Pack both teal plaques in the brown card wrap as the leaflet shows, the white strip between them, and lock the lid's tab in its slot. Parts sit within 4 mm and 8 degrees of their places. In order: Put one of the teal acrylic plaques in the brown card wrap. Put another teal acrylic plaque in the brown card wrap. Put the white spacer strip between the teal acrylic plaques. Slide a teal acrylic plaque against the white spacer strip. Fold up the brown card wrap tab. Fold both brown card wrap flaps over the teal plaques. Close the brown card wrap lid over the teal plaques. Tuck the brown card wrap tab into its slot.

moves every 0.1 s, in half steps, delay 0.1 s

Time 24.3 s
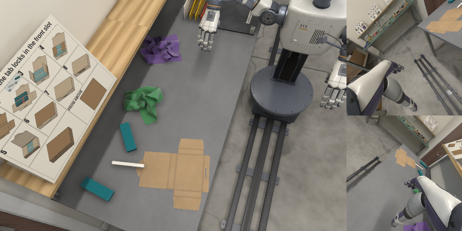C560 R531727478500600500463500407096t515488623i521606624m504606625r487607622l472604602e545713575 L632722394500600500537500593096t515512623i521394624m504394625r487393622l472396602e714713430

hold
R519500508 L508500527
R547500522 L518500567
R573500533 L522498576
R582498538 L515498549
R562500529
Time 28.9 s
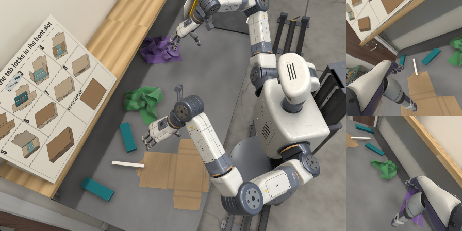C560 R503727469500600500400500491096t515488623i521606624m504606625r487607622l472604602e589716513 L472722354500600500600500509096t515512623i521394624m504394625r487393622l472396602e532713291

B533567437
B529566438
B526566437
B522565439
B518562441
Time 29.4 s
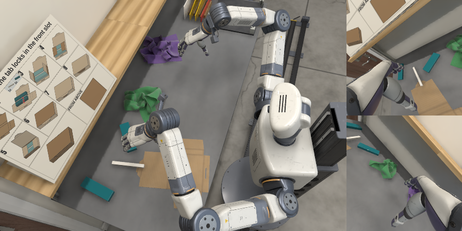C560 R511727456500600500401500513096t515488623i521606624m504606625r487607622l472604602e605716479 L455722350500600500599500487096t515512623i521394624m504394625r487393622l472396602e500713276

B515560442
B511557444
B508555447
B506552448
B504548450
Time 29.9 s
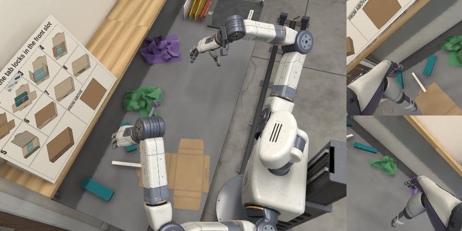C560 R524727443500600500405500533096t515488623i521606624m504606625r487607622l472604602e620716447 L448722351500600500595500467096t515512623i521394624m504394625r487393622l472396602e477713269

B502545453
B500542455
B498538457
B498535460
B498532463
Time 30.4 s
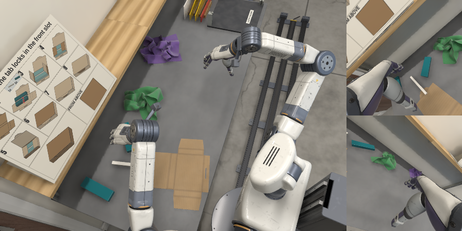C560 R537727432500600500412500547096t515488623i521606624m504606625r487607622l472604602e633716421 L448722353500600500588500453096t515512623i521394624m504394625r487393622l472396602e463713268

B496528466
B496525468
B496522472
B496519475
B497516478
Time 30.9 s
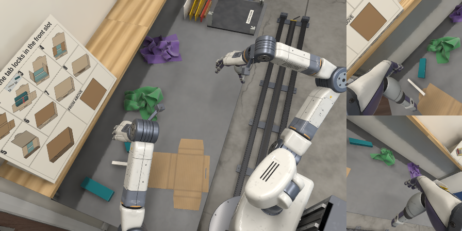C560 R547727424500600500417500556096t515488623i521606624m504606625r487607622l472604602e640716405 L449722355500600500583500444096t515512623i521394624m504394625r487393622l472396602e457713268

B497513481
B497511485
B498509488
B498506491
B498504494
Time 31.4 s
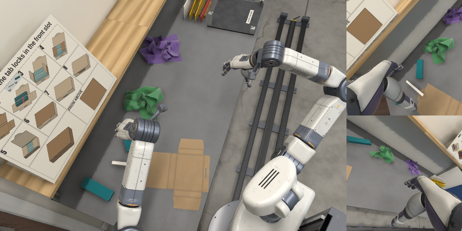C560 R553727420500600500421500561096t515488623i521606624m504606625r487607622l472604602e645716393 L451722356500600500579500439096t515512623i521394624m504394625r487393622l472396602e453713270

hold
hold
hold
hold
hold
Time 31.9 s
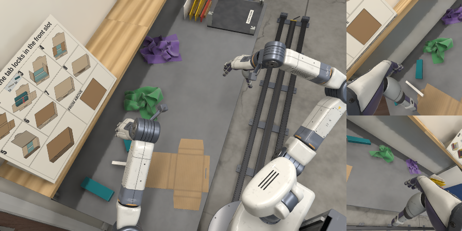C560 R553727420500600500421500561096t515488623i521606624m504606625r487607622l472604602e645716392 L452722357500600500579500439096t515512623i521394624m504394625r487393622l472396602e453713270

hold
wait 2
R500494500 L500494500
R500484500e500484500 L500484500e500484500
R500472500e500472500 L500472500e500470500
R500460500e501460502 L500460500e499458498
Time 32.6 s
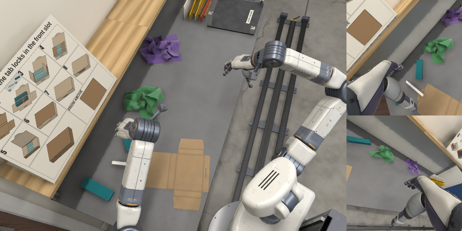C560 R553725420500600500421500561096t515488623i521606624m504606625r487607622l472604602e645713392 L452720357500600500579500439096t515512623i521394624m504394625r487393622l472396602e453710270

R502452499e500454500 L500452500e500454500
R500442500e498444497 L500442500e502448503
R500442500e498444497 L500442500e504448502
R500446500e499448498 L500446500e503450500
R500452500e500452500 L500452500e500452500
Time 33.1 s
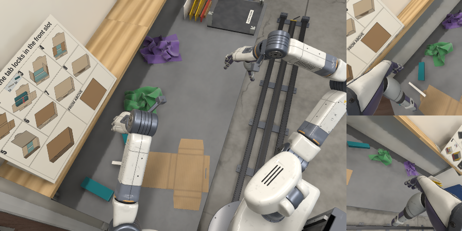C560 R553714420500600500421500562096t515488623i521606624m504606625r487607622l472604602e645703392 L452709357500600500579500439096t515512623i521394624m504394625r487393622l472396602e453701270

R500452500e500452500 L500452500e500452500
R500454500e500454500 L500454500e499454498
R500454500e500454500 L500454500e500454500
R500454500e500454500 L500454500e499454498
R500454500e500452500 L500454500e500452500
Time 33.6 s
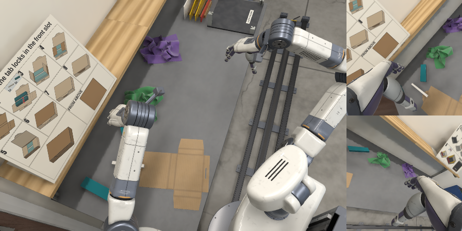C560 R553703420500600500421500561096t515488623i521606624m504606625r487607622l472604602e645692392 L452698357500600500579500439096t515512623i521394624m504394625r487393622l472396602e453690270

R500452500e500452500 L500452500e500452500
R500454500e500454500 L500454500e499454498
R500454500e500454500 L500454500e499454498
R500456500e501456502 L500456500e499454498
R500452500e500452500 L500454500e500452500
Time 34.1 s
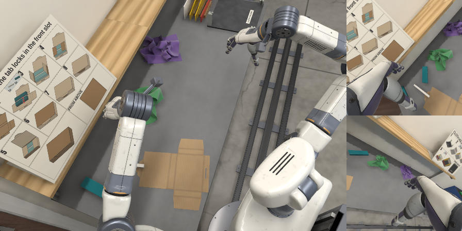C560 R553690420500600500421500561096t515488623i521606624m504606625r487607622l472604602e645678392 L452686357500600500579500439096t515512623i521394624m504394625r487393622l472396602e453676270

R500454500e500454500 L500454500e500454500
R500452500e500452500 L500452500e500454500
R500454500e500454500 L500452500e500454500
R500456500e500454500 L500456500e499454498
R500462500e502460503 L500464500e496458498
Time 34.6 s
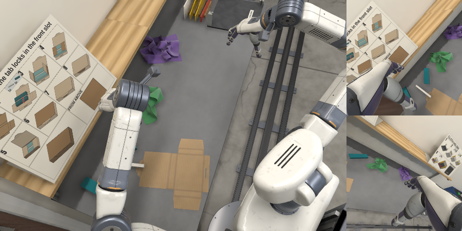C560 R553679420500600500421500561096t515488623i521606624m504606625r487607622l472604602e645667392 L452675357500600500579500439096t515512623i521394624m504394625r487393622l472396602e453665270

R500472500e504470505 L500472500e495466496
R500486500
hold
L500500500
hold
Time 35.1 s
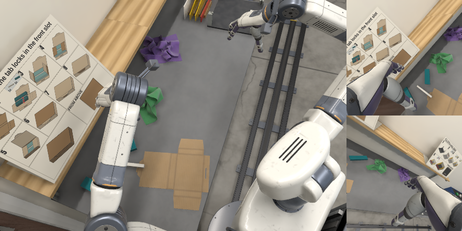C560 R553675420500600500421500561096t515488623i521606624m504606625r487607622l472604602e646664392 L452670356500600500579500439096t515512623i521394624m504394625r487393622l472396602e452661270

hold
hold
hold
Lr500504501
Li501500500m501500500r500524499l501512505
Li502500500m502500500r501558481l504543504
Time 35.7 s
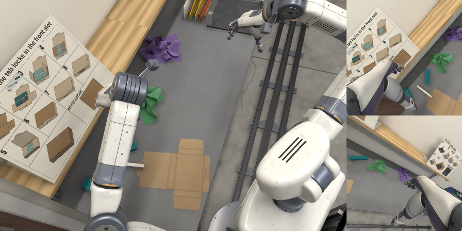C560 R553675420500600500421500561096t515488623i521606624m504606625r487607622l472604602e646664392 L452670356500600500579500439096t515512623i521394624m504394625r488396622l472396603e453661270

Li502500500r502558455l507562480
Lr503536450l505548456
Lr501510469l502520458
Ll501502479
Lr500500498l500499493
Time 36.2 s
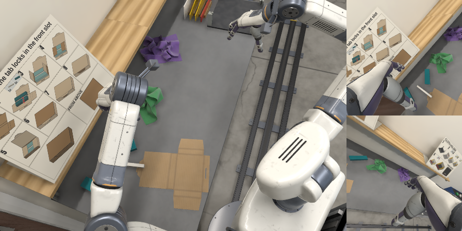C560 R553675420500600500421500561096t515488623i521606624m504606625r487607622l472604602e646664392 L452670356500600500579500439096t515512623i523394624m506394625r490461570l478462563e453661270

Lr501500498l501500498
Rr500497501 Lr501500498l501500498
Ri501500500m501500500r500476499l501488505 Lr500500498l501500498
Ri502500500m502500500r501442481l504457504
Ri502500500r502441455l507438480 Lr500499499l500499499
Rr502464451l505452456 Lr500499499
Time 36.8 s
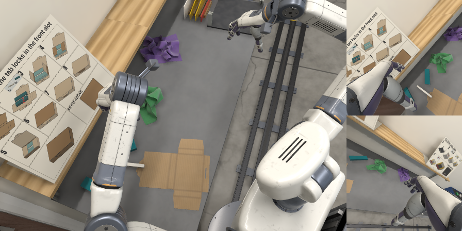C560 R553675420500600500421500561096t515488623i523605624m505606625r488560612l474573609e646663392 L452670356500600500579500439096t515512623i523394624m506394625r490461567l479461560e453661270

Rr501490469l502480458
Rr501499490l501498479
Rr501500498l500501493
R496512498500498500500t500502501i500498501m500499500r500501495l501501496 L499512498500502500500t500498501i500503501m500501500r500500499
R487552492502492503500t500506502i500495502m500497501 L495552494500506500500t500494502i500505502m500503501r500500498l500500499
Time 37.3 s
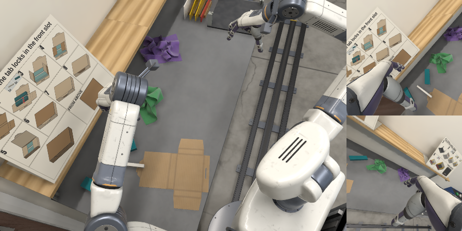C560 R553675420500600500421500561096t515488623i523606624m506606625r490539571l479538562e646663392 L452670356500600500579500439096t515512623i523394624m506394625r490460567l479461559e453661270

R478592484502486506500t500501500i500497501m501500500r500501497 L490592487500510500500t500499500i500503501m500501500r500500499l500500501
R471616482503482508500t500511503i500493502m500493501r500500498l500500499 L486616485500512500500t500488503i500507502m500507501r500500499l500500499
R471614482502482506500t500502500i501498499m500496499r500501500l500500501 L488616487500512500500t500497500i501502499m500504499r500500501l500500501e466562458
R474606482504484505500i501499499r500500501l500500501 L490606487500510500500i501500499m500504500
R477592483504486505500t500505501i500501500m500499500r500500499l501500500e455664559 L493592488500510500500t500494501i500499500m500502500r500499500l501500500
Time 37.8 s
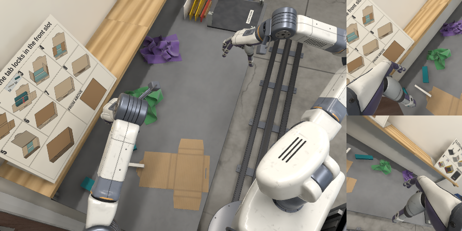C560 R548697416496600502415495552089t515495625i524598626m506600625r490540566l479539560e646688403 L449692354500600500574500432086t515503625i524403626m506400625r490460566l479461559e444675261

R477588483504486505500t500501500i500499500m500498500r500499500l501500500e436684551 L493590488500510500500t500499500i500500499m500503500l500501500
R472600483502484506500t500505502i500494501m500495501r500500499l500500499e435680527 L490602487499510498500t500494501i500504500m500503500r500500499l500500499
R466608481504482505500t500497499i500499499m500497500r500500501l499500500e459644499 L486614485499512498500t500502499i500500499r500500501l500500501
R459606476502482503500t500499499i500499499m500498500e475602487 L487618482502512499500t499500500i499500500m500502500r500500501l500500501
R451594472504482502500t500499498i500499499m500498499 L491618482502512499500t500489501i500506501m500507500r500500498l500500498
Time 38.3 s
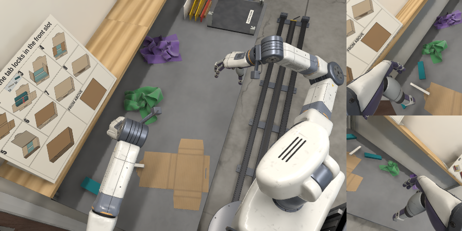C560 R541720412490599503409490540084t515497625i524596626m506596626r490540566l478539559e634725408 L447716351500600499567500426082t515500625i524403626m506404626r490460566l479461560e440688253

R441588469501480502500t500502499i500498500m500498500l501500500 L491618482500512500500t500499499i500504500m500504500r499500500l500500499
R431578469501480502500t500504500i500498500m500497500e465534504 L488618484500514500500m501504500
R420572468500478500500t500508501i500494500m500495500r500500498l501500499e443542511 L486618485500514500500t500504498i500501499r500500501l500500501
R413562465502478499500t500503500i500497500m500498500r500500499l501500500e417552513 L485614484500514500500t500498500i500503500m500503500
R405554461500478497500t500508500i500497500m500497500l500500499 L481602482500516500500t500496500i500504500
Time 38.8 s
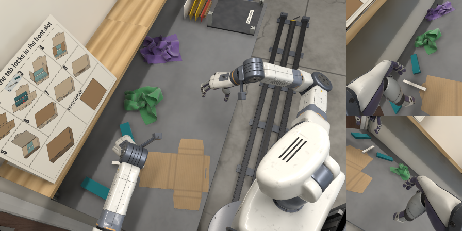C560 R525740405490599503404489524073t515503625i524591625m506591625r490540566l479539559e623735409 L445744347500600500559500419074t515498624i523408625m507410626r490460566l478461559e439703245

R399546459500478497500t500500499i500501500m500499500r500500501l500500501 L474590479500520500500i500501500e504534462
R392542457499476496500i500501500 L467574480502524499500t500487500i500505500m500506499r500500498l501500499
R389540456501476494500t500498500i500499500 L460560477502528499500t500498500i500503500m500502500r500500501l501500500
R390540458501478494500 L455546477501530502500t500493500i500504500m500504500r499500500
R390540458501478494500t500501500i500498500m500498500 L448532474501534502500t500504500i501500500m500499500r500500501l500500501
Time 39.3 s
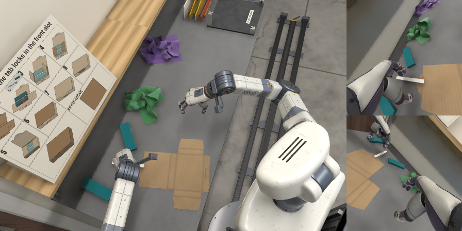C560 R501750395493600501400493506071t515504624i524590625m506590625r490540566l479539560e594746409 L438763342501600500543499410060t515490625i523414626m506414625r490460566l479461559e440709236

R392540457499476496500 L441518475501538502500
R392538457500476497500t500503500i500498500m500499500 L437512473502540499500i500499500
R391538459500478497500t500508500i500495500m500497500r500500498l500500499 L438508474502542499500
R389538463500480497500t500503500i500499500m500499500r500500499 L437508473500542500500
R390536471499480496500t500499500i500499500m500499500l501500500 L437508473500542500500
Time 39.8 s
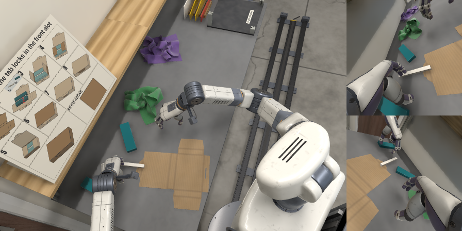C560 R477759386497600500401497488065t515508624i524587625m506588625r490540566l479539560e574749404 L425767337500600500516500401063t515492625i524414626m506414625r490460566l479461560e441710232

R386534479500482497500m500499500r500500501l500500501 L437510473500542500500
R384530490499484498500 L437510473500542500500
R383526501500486500500 L435508474501542502500
R383522511498488501500 L435508474501542502500
R385520517500490503500 L438508474500542503500
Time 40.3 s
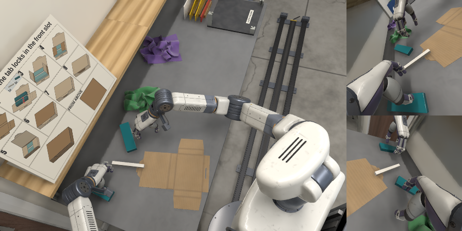C560 R451767381501600500404501474064t515507624i524586625m506586625r490540566l478539560e550745395 L410769330501600500483500402064t515492625i524414626m506414625r490460566l479461560e441714236

R392516519500492503500 L443508475498538501500
R403514521501494502500 L450508480498534501500
R435508514 L466504485500522500500
R470504507 L485502494
hold
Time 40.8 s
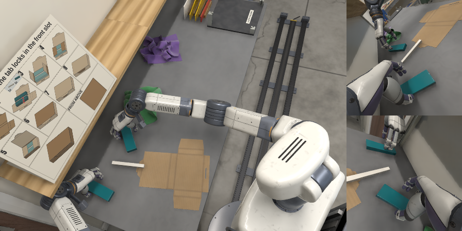C560 R426771385501600500406501467064t515507624i524586625m506586625r490540566l478539560e527730382 L397771325500600500455500411064t515493625i524414626m506414625r490460566l479461560e440716249

R502500503500500503500
hold
R500502503
hold
hold
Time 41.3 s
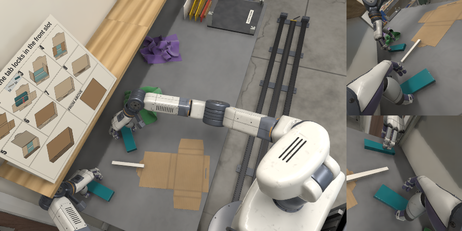C560 R426771385500600500406500467064t515507624i524586625m506586625r490540566l478539560e528731383 L397771325500600500455500411064t515493625i524414626m506414625r490460566l479461560e440716249

R500520500t500501500 L500522500500502500500e500502507
R501542502i500499500 L500544500
R501556502t500507500i500496500m500497500r500500499l501500499 L500556500t500493500i500503500m500504500r500500499l500500499
R498550501t500501500i500499500m500499500r500500499 L499548498t500498500m500502500r499500500l501500500
R498530501t500509500i500496500m500495500l500500499 L499528498t500490500i500505500m500505500r500500499l500500499
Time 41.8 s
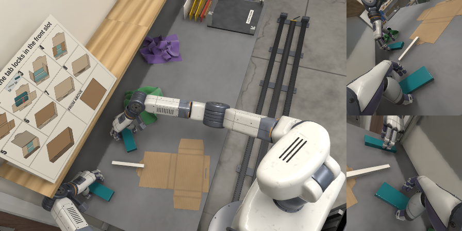C560 R426778386500600500406500467059t515511624i524584625m506585625r490540566l479539559e528733381 L397778325500600500454500411059t515489625i524415626m506416625r490460566l479461559e441719251

Rt500499500i500500501m500499500r500500501l500500501 Lt500501500i500501500m501500500r500500501l500500501
Ri500501500r500500501l500500501 L501502502i500499500m500499500
Rt499504500i500494500m500495500 Lt500497500i500505500m500505500
Rt500507500i500489500m500489500 Lt500492500i500511500m500511500
Rt500503500i500499500m500498500 Lt500495500i500502500m500502500r500500499l500500499
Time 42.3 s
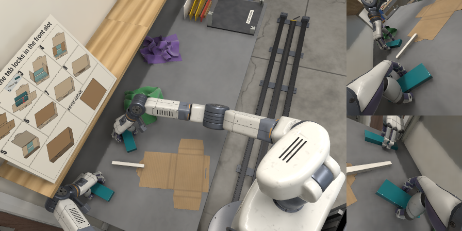C560 R426781386500600500406500467051t515514624i524580626m506580625r490540566l479539560e528733380 L397781325500600500454500411051t515486625i524420626m506420625r490460567l478461560e441720251

Rt501516497i499494499m500493498r500501498l500500498 Lt501482496i499508498m500508498r500500497l501500498
Rt502531492i499487497m500487496r500500497 Lt502468491i499514497m499514496l501500497
Rt504539487i498481496m500481494r500500497l501500497 Lt503461486i498520495m499520493r500500497
Rm500481494r500500497 Lt503464488m499519494r500500497l501500497
Rt503537487i498479495m499479493r500500497l501501497 Li498521495m499520493r500500497
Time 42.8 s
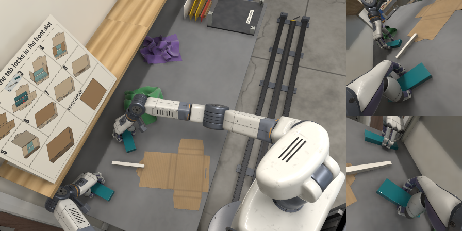C560 R426781386500600500406500467041t516520624i523576625m506576625r490540563l479539557e528734380 L397781325500600500454500411041t515479624i523424625m506424625r490460563l479461557e441720251

Rt503534489i499481496m499481494r500500497 Lt503467489i499520496m500519494r500500497l501500498
Rt502530491i499483497m499483495r500500497l500500498 Lt502471491i499516497m500515496r500500497l500500498
Rt502527492i499486497m500486496r500500497l500500498 Lt502475493i499513498m500513497l500500498
Rt501523494i499488498m500488497l500500498 Lt501479495i499511498m499511497r500499497l500499498
R502486499t501519496i499490499m500490498r500501498l500501498 L500486500t501482496i499510499m499510498l500499498
